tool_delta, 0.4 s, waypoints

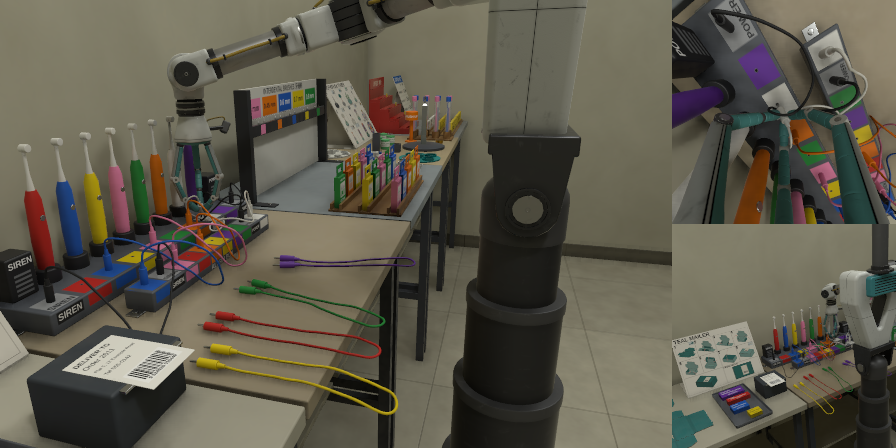R -311 323 1131, 0 100 0, 22 0 -97, 10, tips 0 -13 199, 10 6 199, -8 5 199. Base. Camera 391, 0 31 95, 100 1 0

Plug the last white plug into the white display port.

R505486500500500500490t500506498i491494497m509495497 B500500500
